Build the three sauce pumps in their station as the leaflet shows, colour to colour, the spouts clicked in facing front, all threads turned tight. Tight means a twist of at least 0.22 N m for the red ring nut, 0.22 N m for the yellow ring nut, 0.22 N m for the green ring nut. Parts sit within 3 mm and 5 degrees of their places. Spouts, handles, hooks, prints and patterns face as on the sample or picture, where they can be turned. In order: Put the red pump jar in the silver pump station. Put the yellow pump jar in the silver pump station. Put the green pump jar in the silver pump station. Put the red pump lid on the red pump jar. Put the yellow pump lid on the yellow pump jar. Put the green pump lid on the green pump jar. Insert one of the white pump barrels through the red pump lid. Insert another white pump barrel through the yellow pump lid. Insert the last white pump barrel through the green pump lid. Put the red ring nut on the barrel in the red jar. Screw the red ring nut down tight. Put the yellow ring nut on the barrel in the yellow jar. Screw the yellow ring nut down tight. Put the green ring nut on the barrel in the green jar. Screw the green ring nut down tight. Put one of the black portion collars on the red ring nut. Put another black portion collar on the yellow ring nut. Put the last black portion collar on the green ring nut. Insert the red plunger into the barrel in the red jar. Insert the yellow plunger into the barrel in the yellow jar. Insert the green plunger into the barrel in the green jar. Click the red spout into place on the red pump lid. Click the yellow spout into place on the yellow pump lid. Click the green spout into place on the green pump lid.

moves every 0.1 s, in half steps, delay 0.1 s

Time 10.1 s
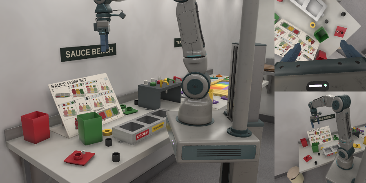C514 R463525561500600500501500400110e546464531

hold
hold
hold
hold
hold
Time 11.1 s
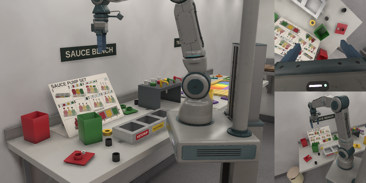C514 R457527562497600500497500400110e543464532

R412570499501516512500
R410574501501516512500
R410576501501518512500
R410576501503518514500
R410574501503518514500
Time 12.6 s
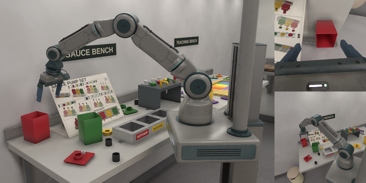C514 R389584563470594516453500412110e489496535

R433562505505512508500
R451548506504510506500
R468536504
R486518503502502502500
R496506504
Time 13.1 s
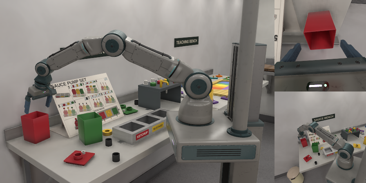C514 R376598564467592522446500416110e477515533

hold
R500500500
R498504500
R492518503
R485538509
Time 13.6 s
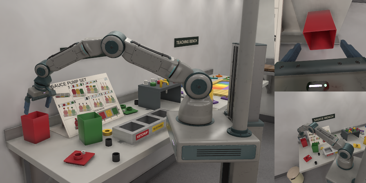C514 R375599564466591522446500416110e476517533

R481552515
R479556514
R481548511
R485540509500500502500
R492522505
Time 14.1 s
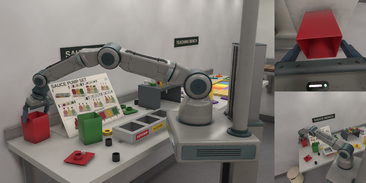C514 R370611567467592522446500416110e472528535

hold
R500498500
R500498500500500500482
hold
hold
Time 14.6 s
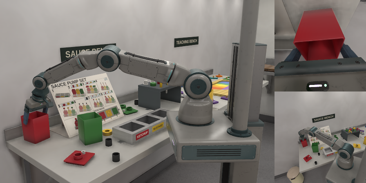C514 R369613567466591522445500416095e471531536

R500500500500500500494
R502496500
R504478498
R510452497500498500500
R527424490500494500500
R547408485500492500500
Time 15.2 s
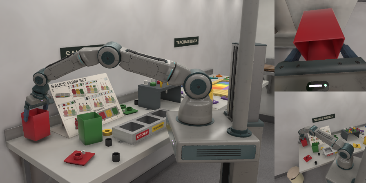C514 R371607567466591522446500416095e472527536

R564406481500490500500
R572412477498488500500
R578418476498486500500
R584422478500484500500
R590428483500480500500
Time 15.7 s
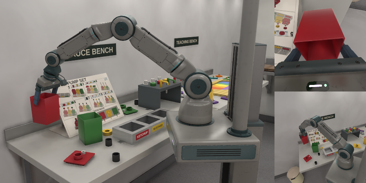C514 R388584562463591517456499410095e487499533

R593434487500476500500
R597440491500472500500
R601446493500470500500
R604454498500466498500
R608460502500464498500
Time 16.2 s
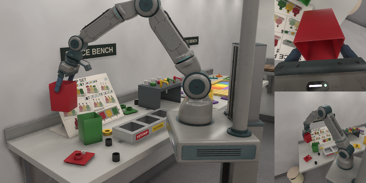C514 R416567559459591507481499402095e517474537

R610470506500462500500
R612480508500462500500
R613490512500462498500
R613498516500460498500
R609508518500460500500
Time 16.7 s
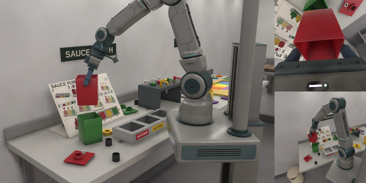C514 R445563561459591494515500401095e541465538

R605518518500460500500
R599530517500460498500
R597538519500460498500
R593546519500460498500
R589554519500460500500
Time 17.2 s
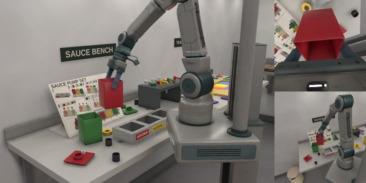C514 R470571566464591480549500413095e549464537

R585564518500460500500
R581572518500462500500
R569574515500468498500
R551572510502476498500
R530560506502484500500
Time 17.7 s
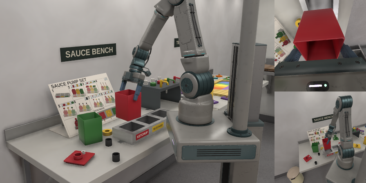C514 R489589570472591470573500431095e545466548

R516544503500492500500
R506522502
R502508500
hold
hold
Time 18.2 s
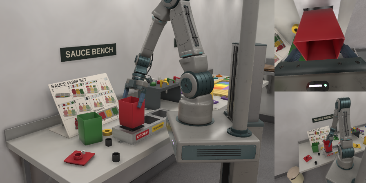C514 R491595570473591469575500434095e542468554

R500506498
R500514496
R500518498
R500518500
R500520500
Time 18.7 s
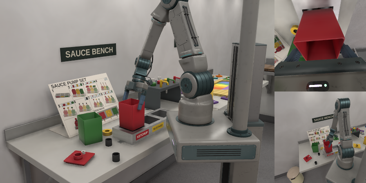C514 R491598570473591469575500434095e541469555

R500524500
R500532500
R500540500
R500538500
R500528500
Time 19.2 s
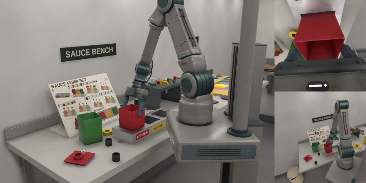C514 R491607570473591469575500434095e538473562

R500520500
R502514500
R500508500
R500502500
hold
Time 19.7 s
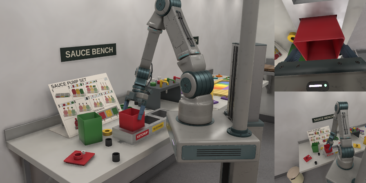C514 R491611570473591469575500434095e536476568

hold
R500500500502500500514
hold
hold
hold
R500494500
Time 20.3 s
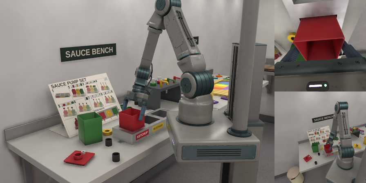C514 R491611570473591470575500434109e536476568

R500482500
R500464500
R500448500
R517444513500506500500
R545454541502514498500
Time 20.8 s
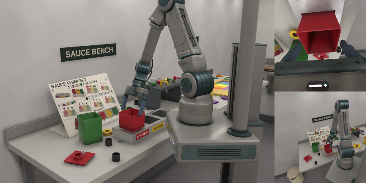C514 R492601571472591470574501433109e540471558

R569470565504520494500
R581484574505524492500
R583494576505526492500
R582498578504524494500
R582500578504524494500
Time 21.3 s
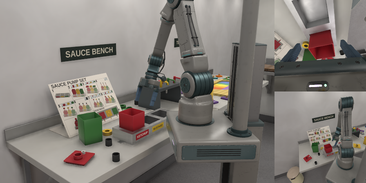C514 R512597589472594480559500419109e549468557

R584500578505524492500
R585500577505526490500
R585498577505526490500
R585498577505524492500
R585498577505524492500
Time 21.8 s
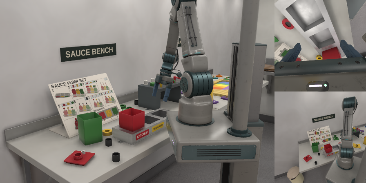C514 R532597607475596488541500409109e552469561

R585500577503526492500
R585498577503526490500
R585498577503524490500
R585498577503524492500
R585500577503526492500
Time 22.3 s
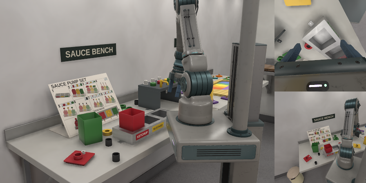C514 R554596627480598496520500402109e556473570

R585498577503526490500
R585498577501524490500
R585498575501524492500
R587500577501526492500
R587498577501526492500
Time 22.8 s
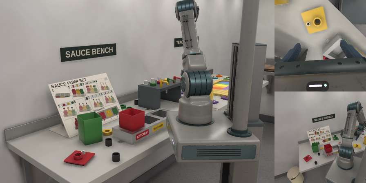C514 R576596647487599500498500400109e559480582

R585498575501524490500
R587498575499524490500
R585498575499526492500
R587498575499526492500
R581502570499524492500
